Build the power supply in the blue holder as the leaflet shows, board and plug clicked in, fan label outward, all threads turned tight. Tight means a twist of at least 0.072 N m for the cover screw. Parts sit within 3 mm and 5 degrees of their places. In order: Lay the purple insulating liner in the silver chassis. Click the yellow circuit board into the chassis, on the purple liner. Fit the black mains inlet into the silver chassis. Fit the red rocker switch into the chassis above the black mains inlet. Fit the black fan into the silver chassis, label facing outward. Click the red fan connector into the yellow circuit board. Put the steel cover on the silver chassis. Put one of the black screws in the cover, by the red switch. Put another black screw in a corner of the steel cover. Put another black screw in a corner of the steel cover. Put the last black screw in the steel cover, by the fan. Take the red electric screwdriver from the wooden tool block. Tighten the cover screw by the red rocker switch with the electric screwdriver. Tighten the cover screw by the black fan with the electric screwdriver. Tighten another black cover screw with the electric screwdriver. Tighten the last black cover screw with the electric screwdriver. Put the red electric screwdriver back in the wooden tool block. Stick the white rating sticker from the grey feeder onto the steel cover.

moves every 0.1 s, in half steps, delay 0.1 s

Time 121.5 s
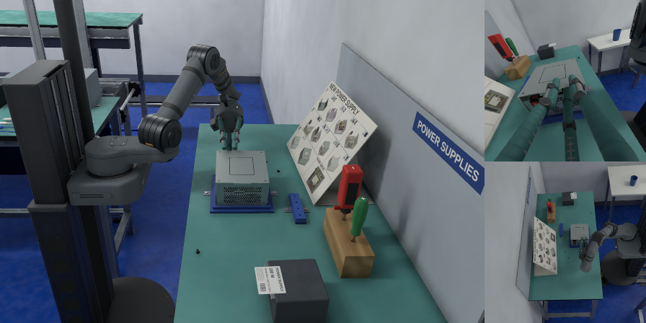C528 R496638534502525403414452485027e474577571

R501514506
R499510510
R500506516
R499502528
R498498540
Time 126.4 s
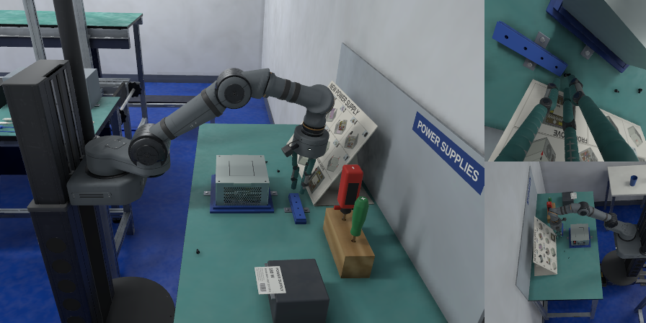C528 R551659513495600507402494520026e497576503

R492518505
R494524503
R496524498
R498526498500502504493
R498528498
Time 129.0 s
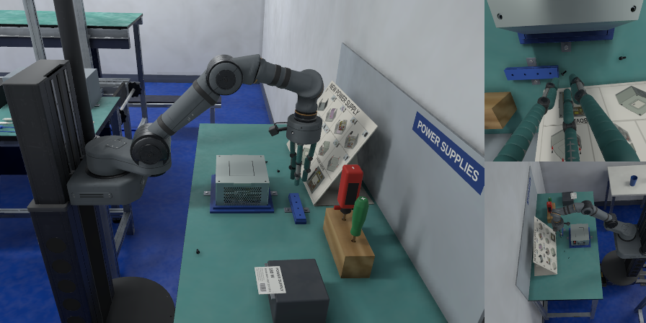C528 R550651513500600500438500578027e492570506

R500500496500568500500
R500500496500568498500
R501502494500568498500
R501504494500568500500
R502506496502566500500
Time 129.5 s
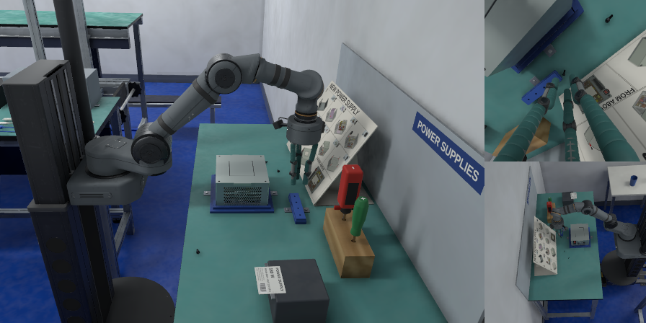C528 R550651511500600500497500600027e492569506

R500510496500562500500
R500510496500554500500
R502510496500544500500
R502508498500534500500e499504494
R500506500500524500500e499504494
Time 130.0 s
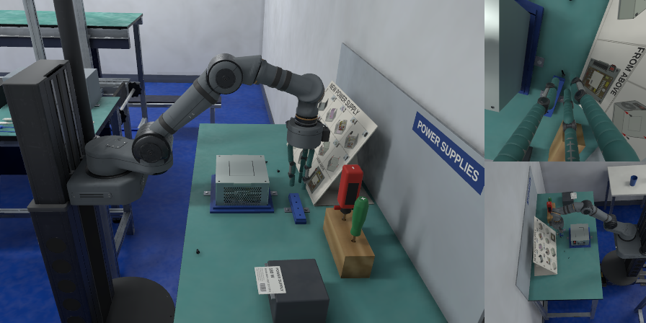C528 R550654510500600501548500588027e493569506

R500504498500514498500
R500502500500506500500
R500500500500502500500
hold
hold
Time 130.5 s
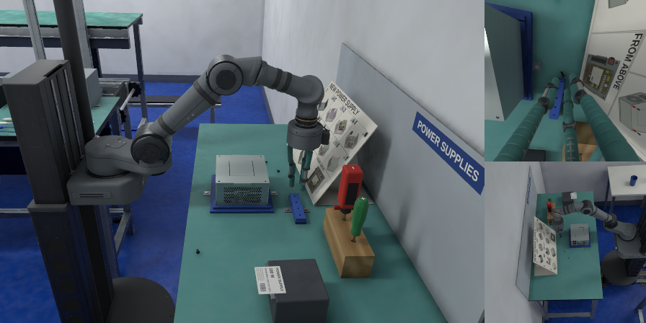C528 R550654510500600500559500581027e493570505

hold
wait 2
R490490501502492500480
R476478500502482500500
R460460500502470502500
R448448501504458502500
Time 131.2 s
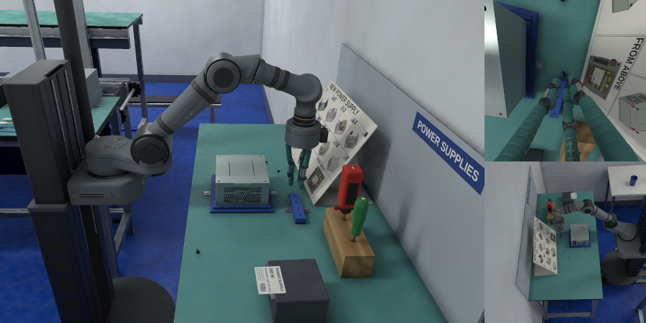C528 R548652510501600501554499584020e490567504

R440442502506446503500
R434440503508438503500
R440452504508434503500
R452468503508432501500
R462486502510432501500
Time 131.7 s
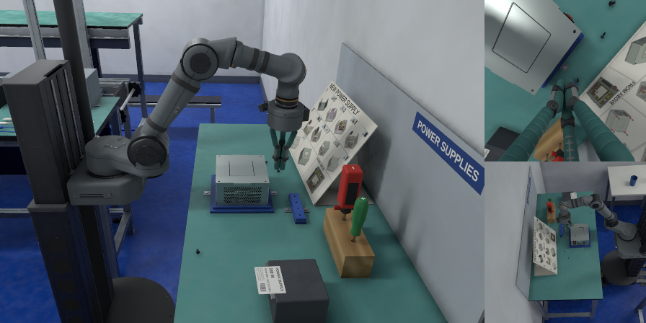C528 R533638510498600506507494600004e476558501

R470494501510432501500
R474498501510432501500
R482498502510432499500
R502502500510432497500
R526506497512432497500
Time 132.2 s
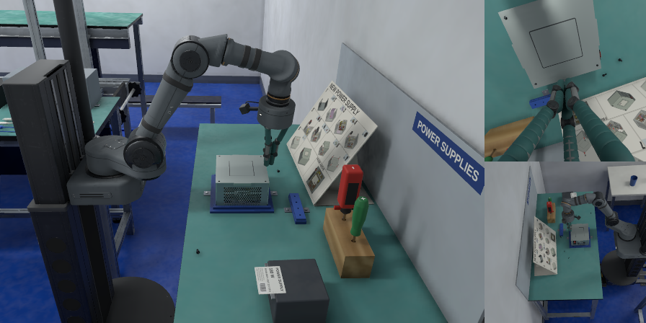C528 R525636511493599513447486583004e472557497

R552522497512434495500
R570538497513434493500
R580548496513434493500
R582550496513434493500
R578550496513438491500
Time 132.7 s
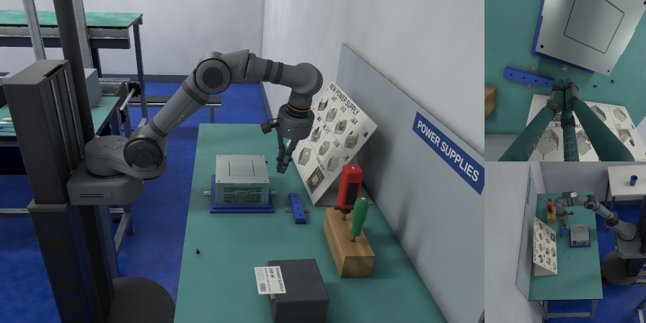C528 R539642510489598519408483535004e489568496

R568548497511448491500
R548546497507464493500
R532544499504478496500
R518534498502490496500
R510522499
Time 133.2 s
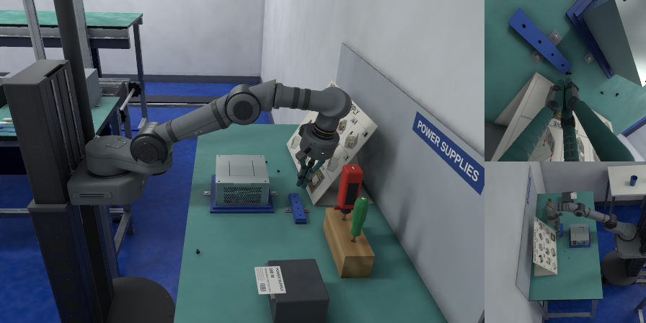C528 R554655509485596522401486494004e506588497

hold
hold
hold
R502500500500500500500
hold
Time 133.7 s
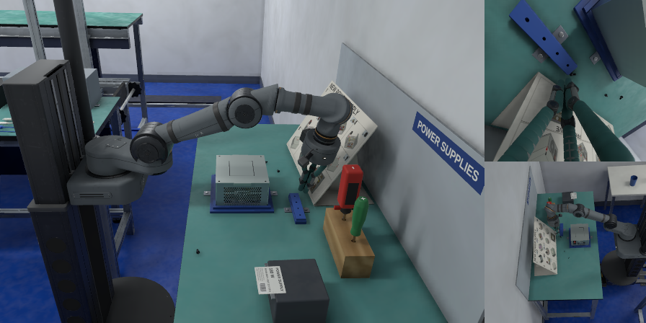C528 R555658509486597522401487492004e507589497

R500500500
hold
hold
hold
R500504500498508502500
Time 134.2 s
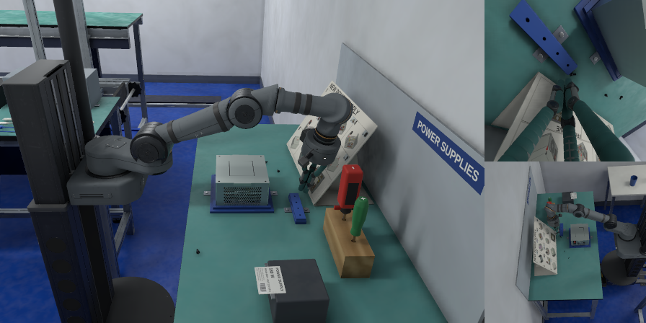C528 R555658509486596522401487492004e507590497

R498506500496518504500
R496508502496526504500
R496508504496530504500
R496508502496524504500
R498510502498516504500
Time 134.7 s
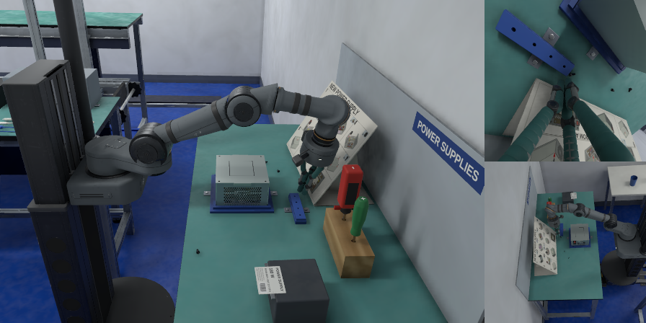C528 R554660510486597522402483512004e506588497

R498512502498510502500e499508494
R498514502e498506496
R498512502
R498512504
R495508511
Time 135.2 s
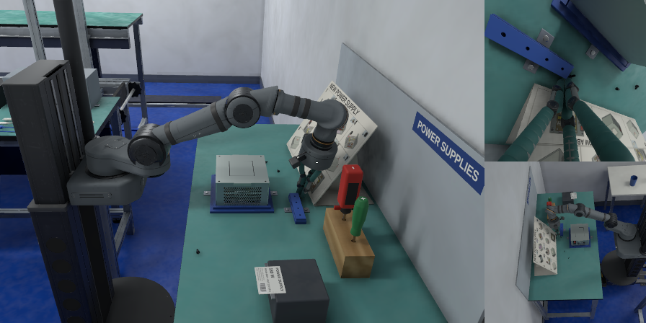C528 R554663510486597522403482518004e506589497

R489508513
R482508522
R480508524
R481510526
R480510522502500502523
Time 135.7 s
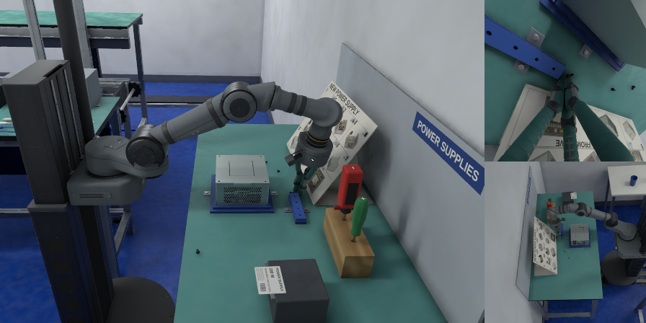C528 R551663514487597522403483518003e503586497

R486506518
R495500509
R503488506
R510476501
R518462500
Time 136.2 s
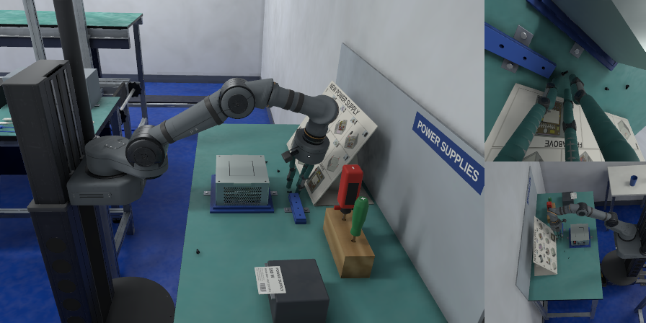C528 R550661517487597522403482518027e501583499

R520458502
R516468502
R510480501
R506490499
hold
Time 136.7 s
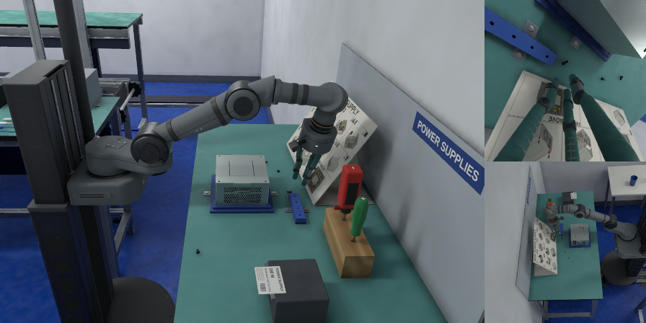C528 R554653517486596523403482518027e505586501

hold
hold
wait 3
R498500500498508500495
R498500498494516501500
R496500496492526503500
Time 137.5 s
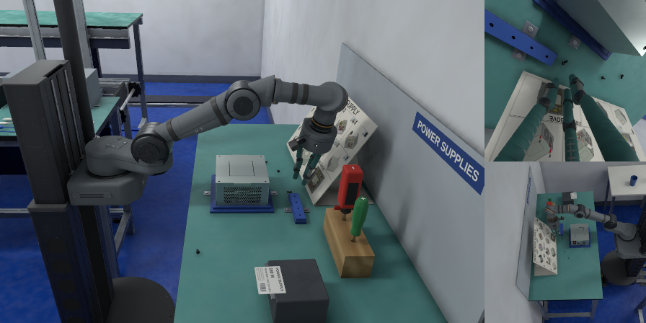C528 R554653517487597522404482522023e505586502

R496500496490538503500
R494500497488548503500
R491500495488556503500
R489500495486560503500
R489500493486560503500
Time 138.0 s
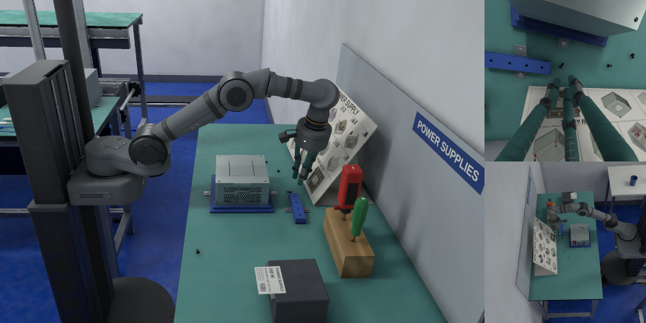C528 R552653516492598516422483560022e500580502

R490500497486560501500e476482502
R491502495486562501500
R491504493488562499500
R491504495490560499500
R491502495492554499500
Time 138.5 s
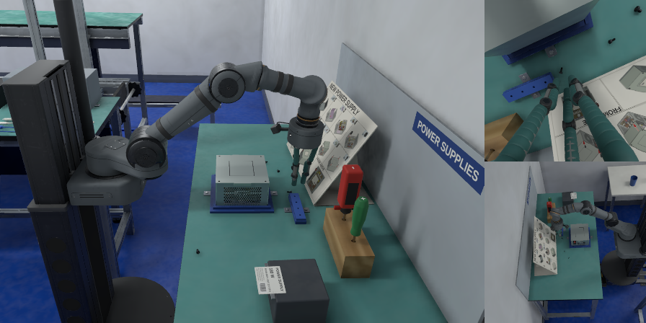C528 R550654515497600507467492594022e494574503

R491502495492548499500
R494502497492538499500
R496502500494530499500
R498502500496520500500
R498502498498512500500
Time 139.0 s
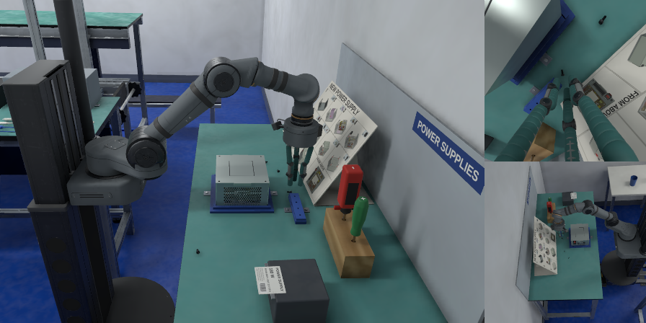C528 R548654514500600501504499600022e491571504

hold
hold
hold
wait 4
R498508500500494500497
R494516501500486500500
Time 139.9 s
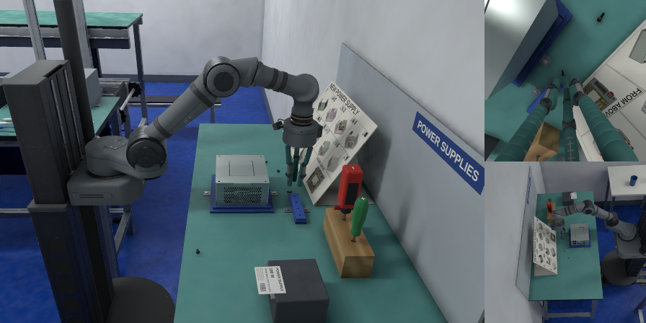C528 R548655514500600500507500600022e491571504

R492524501500484500500
R494528501500486500500
R498530500500490500500
R498528500
R500522500
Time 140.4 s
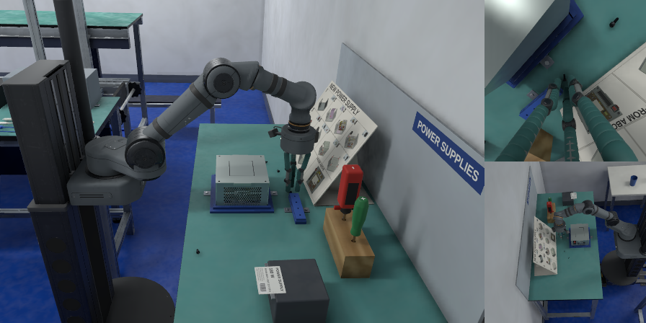C528 R546661514500600500495500600019e491572504

R500514500500500500497
R504508498
R508504495
hold
hold
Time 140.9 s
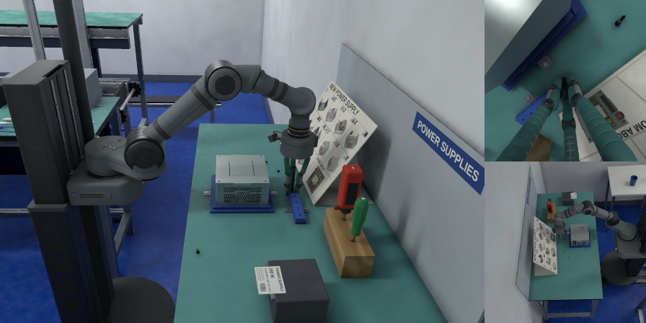C528 R547664514500600500494500600015e492573504

hold
R502502498500500500495
hold
hold
hold
